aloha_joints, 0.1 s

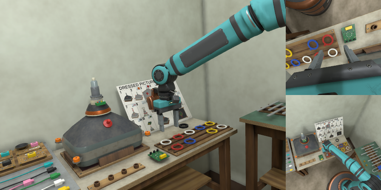R joints -25 -4 120 0 65 21, 532 215 110, 0 0 -100, -7 100 0, 65. Camera -206 680 433, 88 -43 -20, -45 -89 -10
[-0.429, -0.074, 2.088, -0.001, 1.126, 0.359, 0.59]

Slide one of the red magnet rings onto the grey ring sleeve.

[-0.396, -0.068, 2.180, -0.002, 1.030, 0.266, 0.59]
